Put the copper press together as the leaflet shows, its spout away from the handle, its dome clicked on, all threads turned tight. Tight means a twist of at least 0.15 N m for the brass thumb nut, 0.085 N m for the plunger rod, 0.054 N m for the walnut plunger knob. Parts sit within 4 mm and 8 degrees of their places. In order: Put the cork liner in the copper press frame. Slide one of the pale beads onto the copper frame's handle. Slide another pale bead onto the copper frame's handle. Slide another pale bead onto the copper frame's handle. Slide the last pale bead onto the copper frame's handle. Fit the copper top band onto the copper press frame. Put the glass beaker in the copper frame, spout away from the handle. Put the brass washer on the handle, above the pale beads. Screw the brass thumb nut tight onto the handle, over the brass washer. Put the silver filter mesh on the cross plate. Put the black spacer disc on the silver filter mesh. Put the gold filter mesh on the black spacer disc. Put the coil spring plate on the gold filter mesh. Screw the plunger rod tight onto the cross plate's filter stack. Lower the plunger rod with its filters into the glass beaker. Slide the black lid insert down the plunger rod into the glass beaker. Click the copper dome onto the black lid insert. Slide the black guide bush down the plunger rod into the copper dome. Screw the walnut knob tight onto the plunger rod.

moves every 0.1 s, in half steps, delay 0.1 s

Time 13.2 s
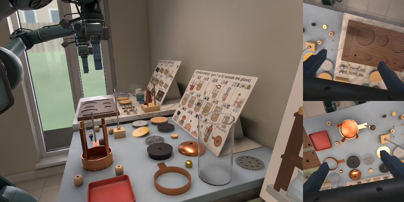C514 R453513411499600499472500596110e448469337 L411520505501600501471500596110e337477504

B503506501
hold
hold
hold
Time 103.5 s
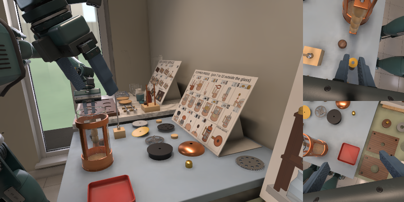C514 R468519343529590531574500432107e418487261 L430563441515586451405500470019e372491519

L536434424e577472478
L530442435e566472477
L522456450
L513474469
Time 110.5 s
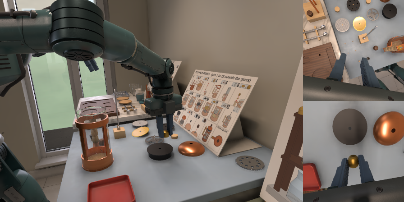C514 R499564399501600500580499561022e466488334 L429518479541591491478500403032e343486519

R438426530499428501500
R436428531500426500500
R434432531500426500500
R428440534500428500500
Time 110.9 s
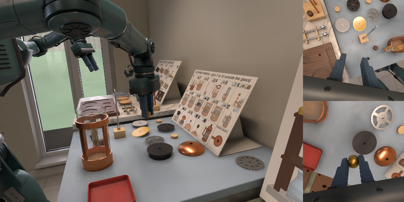C514 R487550405501600501542499591022e466479334 L429518479541591491478500403032e343486519

R422452536499430501500
R418464538499430501500
R415474540500428500500
R412484543500428500500
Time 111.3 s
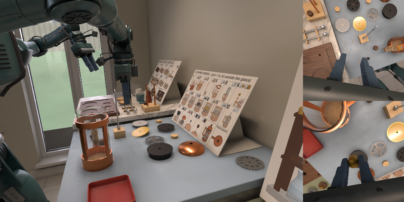C514 R466541414500600501482499598022e465475338 L429518479541591491478501403032e343486519

R412492543500430500500e492490545
R410500542500430500500
R410508542500428500500
R415522540500430500500
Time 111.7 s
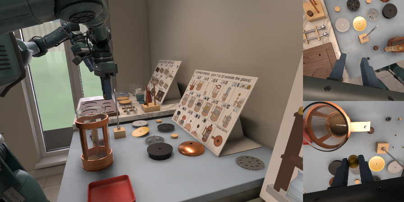C514 R449541422500600501439499579022e463474349 L429518479541591491478501403032e343486519

R425534536500434500500
R451540523500446500500
R477538510500464500500
R494522503500482500500
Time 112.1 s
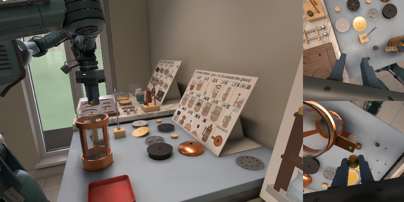C514 R438550428500600500412500548022e462479357 L429518479541591491478501403032e343486519

R499508501
hold
hold
R499500487
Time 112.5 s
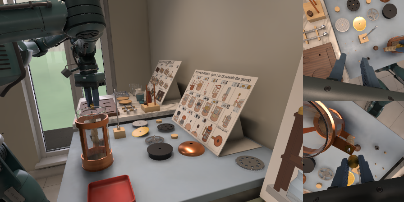C514 R438550428500600500412500547022e462480358 L429518479541591491478501403032e343486519

R497500476
R497502476
R498502483
R498506491
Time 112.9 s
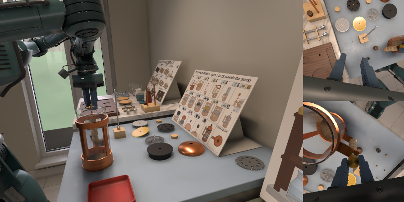C514 R437551423500600501412500547022e463479354 L429518479541591491478501403032e343486519

R500508497
R501510499
R500510500
R500508500
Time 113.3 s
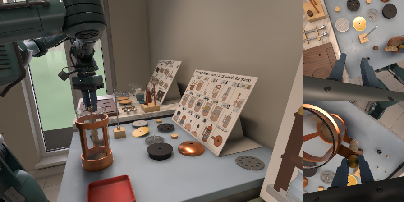C514 R437553423500600500412500547022e463481354 L429518479541591491478501403032e343486519

hold
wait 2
R500502500
R500504500500508500500
R500504500500548500500
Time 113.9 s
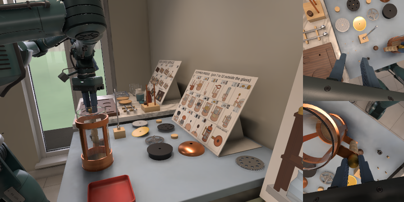C514 R437553423500600500412500548022e463481354 L429518479541591491478501403032e343486519

R500502500500590500500e499488501
R500502500501610501500
R500502500501614501500
R500502500501614501500
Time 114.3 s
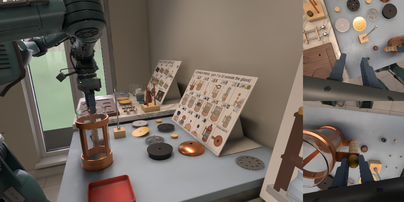C514 R437554423500600500460500592022e463479355 L429518479542591491478501403032e343486519

R499502501501614501500
R500502503501614501500e497488503
R500502503503614500500
R500502503503614500500
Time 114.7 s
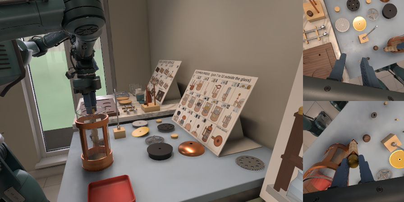C514 R437554423500600500553500585022e462477355 L429518479541591491478501403032e343486519

R499502501503616500500
R499502501503616500500
R500502503503614500500e496484504
R500502503503614500500
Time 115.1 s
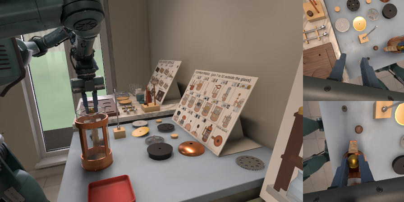C514 R437554423500600500599500515022e461474356 L429517479542591491478501403032e343486519

R501502501501614501500
R500502500501614501500
R500502500500614500500
R497502500500616500500e493480507
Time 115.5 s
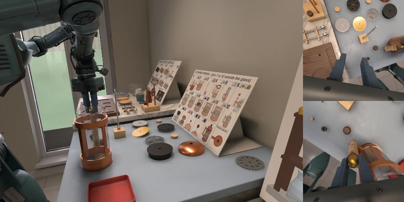C514 R437554423500600500583500444022e460472357 L429518479541591491478501403032e343486519

R499502499501616501500
R499502499501614501500
R499502499501614501500
R499502499500614503500e490480509
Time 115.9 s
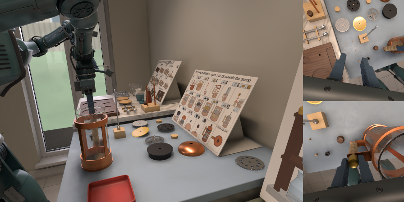C514 R437554423500600500500500400022e459468358 L429518479541591491478500403032e343486519

R499502499500614503500
R499502499500616500500
R497502497500608500510
R497502497500566500509
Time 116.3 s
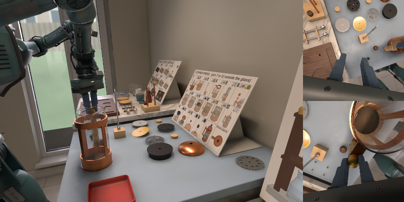C514 R437554423500600500432500427022e456463360 L429518479541591491478500403032e343486519

R499502496499524501500
hold
R501500501500492500500
R501500501501450499500
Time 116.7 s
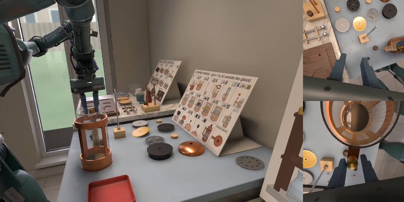C514 R437554423499600499419499441031e456463360 L429518479541591491478501403032e343486519

R500500500500404500500
R500500500500386500500
R501500501500382500500
R500500500499380499500
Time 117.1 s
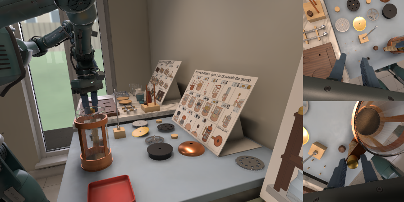C514 R437554423500600500486500401031e459467358 L429518479541591491478501403032e343486519

R500500500499380499500
R500500500500380500500
R500500500500382500500
R501500499500382497500e504512496
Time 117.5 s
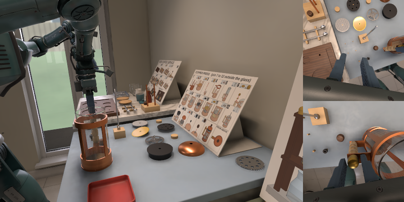C514 R437554423500600499569500427031e460472357 L429518479541591491478501403032e343486519

R500500500500380500500
R500500500500380500500
R501500501499380499500
R500500500499380499500e503510497
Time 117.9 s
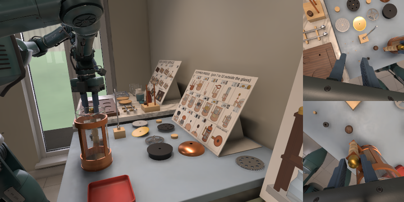C514 R437554423500600500600500498031e461475356 L429518479541591491478501403032e343486519

R500500500500382500500
R500500500500382500500
R500500500500380500500
R499502501499380499500e501506499
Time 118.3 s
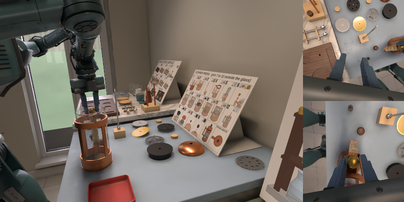C514 R437554423500600501555500583031e462478355 L429518479541591491478501403032e343486519

R500500500499382499500
R500500500499382499500
R500500500500382500500
R500500500500380500500
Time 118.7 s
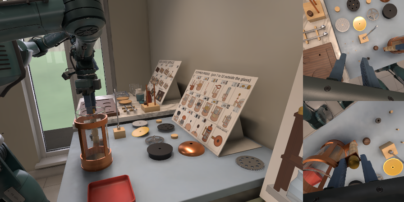C514 R437554423500600500481500598031e463480354 L429518479541591491478501403032e343486519

R500500500499380499500
R501500499499380499500e500500500
R500500500499380499500
R500500500499382499500
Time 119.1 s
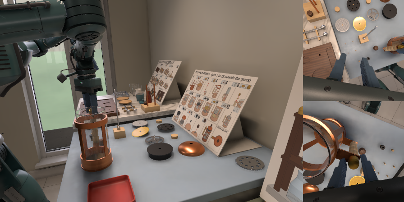C514 R437554423500600500411500546031e463481354 L429517479542591491478501403032e343486519

R500502500499390499481
R500500500500430500500
hold
hold
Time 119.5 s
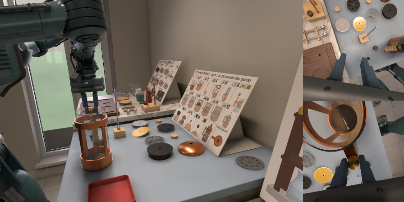C514 R437554423500600500401500483022e463482354 L429518479541591491478501403032e343486519

hold
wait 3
R499498499
hold
hold
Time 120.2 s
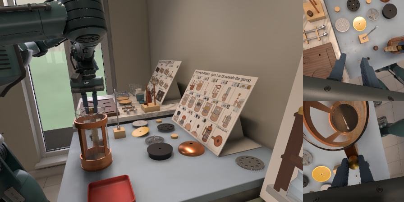C514 R437554423500600500401500483021e463482354 L429518479541591491478500403032e343486519

hold
R500498500500550500500
R500498500500600500500
R500498500501616501500e499490501
R500498500501618501500
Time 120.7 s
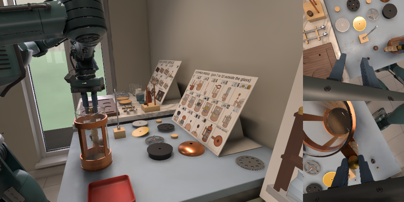C514 R437554423500600500405500530021e463481354 L429518479541591491478501403032e343486519

R500498500501620501500
R500498500501620501500
R500498500501618501500e499488499
R500498500501620501500
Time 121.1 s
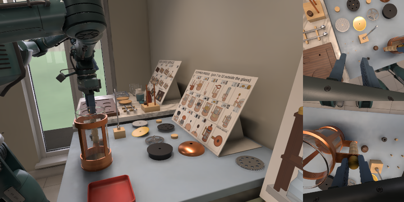C514 R437554423500600500464500593021e463479355 L429518479541591491478500403032e343486519

R500500500501620501500
R500500500503620500500
R500500500501618499500e497486503
R500500500500618500500
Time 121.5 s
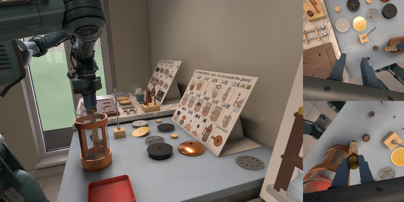C514 R437554423500600500560500580021e462477355 L429517479542591491478501403032e343486519

R501500499501618501500
R500498497503620500500e496482501
R500498497501620499500
R499500499500618500500
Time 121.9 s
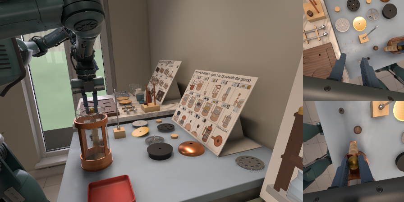C514 R437554423500600500600500503021e461474356 L429518479541591491478500403032e343486519

R499500499500618500500
R500500497500620500500
R500498497500620500500e494480503
R500500497500618500500
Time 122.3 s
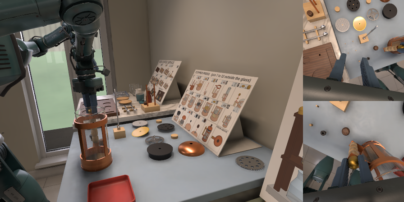C514 R437554423500600500573500432021e460471357 L429518479541591491478500403032e343486519

R499500499500620500500
R500500500501620501500
R500500500501620501500e490476507
R500498500501620501500
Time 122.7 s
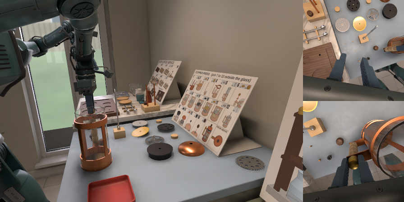C514 R437554423500600499492499400021e458467358 L429518479541591491478500403032e343486519

R500498500500618500500
R500498500500610500510
R500498500500570500500
R499500499500524500500
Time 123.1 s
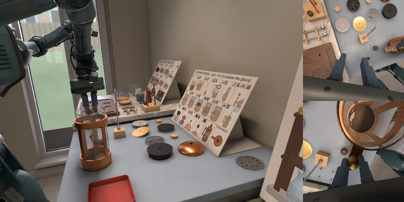C514 R437554423500600500422500438030e456463360 L429518479541591491478501403032e343486519

hold
R500500500500492500500
R501500501500450500500
R501500501500406500500
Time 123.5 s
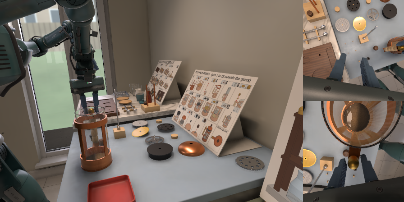C514 R437554423500600500423500436031e457464359 L429518479541591491478501403032e343486519

R501500499500384500500
R501500499499380499500
R500500500499380499500
R499500501500382500500
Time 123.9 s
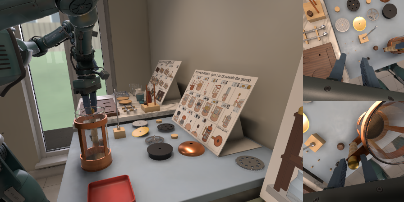C514 R437554423500600499509499400031e459469358 L429518479541591491478501403032e343486519

R500500500500382500500
R500500500500380500500
R500500500500380497500e503510497
R500500500501382499500
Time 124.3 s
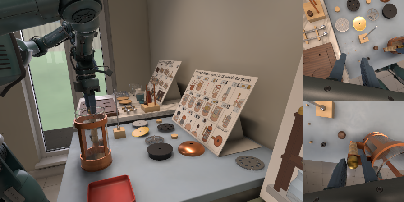C514 R437554423500600500577500436031e461473356 L429518479541591491478501403032e343486519

R501500501500382500500
R501500501499380499500
R500500500499380499500
R500500500499382499500e503508497
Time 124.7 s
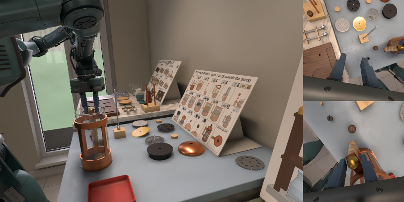C514 R437554423501600500598499520031e462476356 L429518479541591491478501403032e343486519

R500500500500382500500
R500500500500380500500
R500502500499382499500
R500500500499380499500
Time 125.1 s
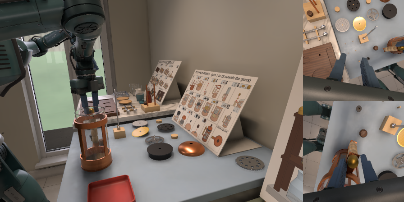C514 R437554423500600501545499589031e462478355 L429518479541591491478501403032e343486519

R500500500499382499500e501506499
R500500500500382500500
R499500499500380500500
R500500500499380499500
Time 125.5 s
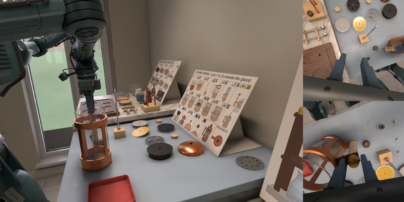C514 R437554423500600501459499591031e463480354 L429518479541591491478501403032e343486519

R500500500499380499500
R500500500499380499500
R501500499499382499500e500500500
R500500500499390499481
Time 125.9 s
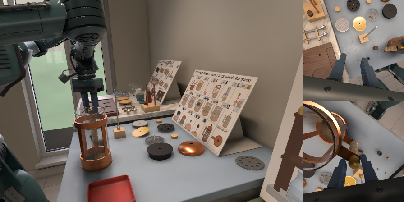C514 R437554423500600500403500525031e463482354 L429518479541591491478501403032e343486519

R500500500500430500500
hold
R501500499500496500500
hold
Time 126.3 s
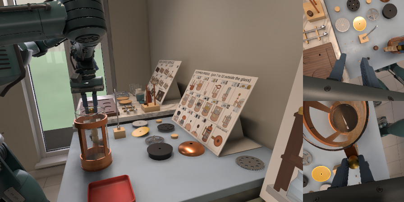C514 R437554423499600500402500483022e463482354 L429518479541591491478500403032e343486519

hold
R501500499500550500500
R501500499500600500500
R500500500499620501500
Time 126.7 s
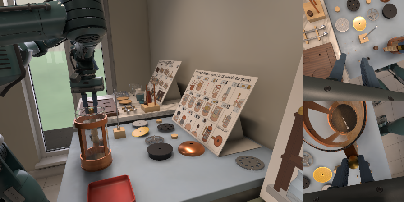C514 R437554423500600500402500518022e463482354 L429518479541591491478500403032e343486519

R500500500501622501500e497486503
R500500500501622501500
R500500500501618501500
R500500500501618501500
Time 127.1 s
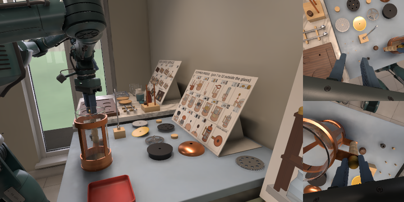C514 R437554423500600500444500583022e463480355 L429518479541591491478501403032e343486519

R500500500501620501500
R501500499501620501500
R501500499501620501500
R501500499503620500500e497486503
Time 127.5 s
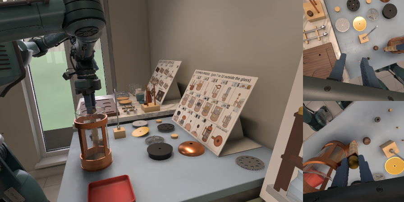C514 R437554423500600500540500592022e462479355 L429518479542591491478501403032e343486519

R500502500501620499500
R500500497500620500500
R500500497501618501500
R500500497501618501500e496484501
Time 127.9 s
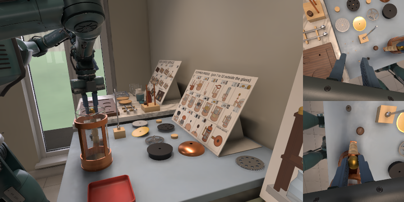C514 R437554423500600500597500526022e462476355 L429518479541591491478500403032e343486519

R500500497500620500500
R500500497500620500500
R500500497500620500500
R499500499500620500500
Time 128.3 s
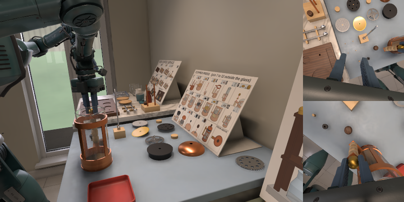C514 R437554423501600500586500450022e461473356 L429518479541591491478500403032e343486519

R499502499501618501500
R499500499501618501500e494480503
R499500499501620501500
R499500499501620501500
